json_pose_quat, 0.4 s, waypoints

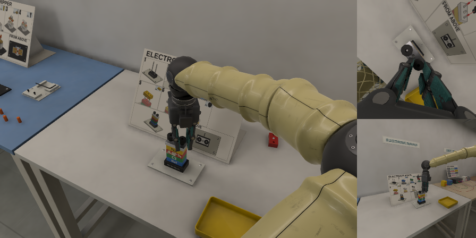R 727 -31 145, 1 0 -100, 64 -77 0, 23. Base. Camera 200 -351 744, 65 41 -64, 54 -84 1
{"arm": {"position": [0.727, -0.031, 0.145], "rotation": [0.001, 0.940, 0.342, 0.002], "gripper": 0.023}, "base": [0.000, 0.000, 0.000]}

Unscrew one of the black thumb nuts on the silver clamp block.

{"arm": {"position": [0.729, -0.033, 0.144], "rotation": [0.000, 0.906, 0.424, 0.002], "gripper": 0.000}}
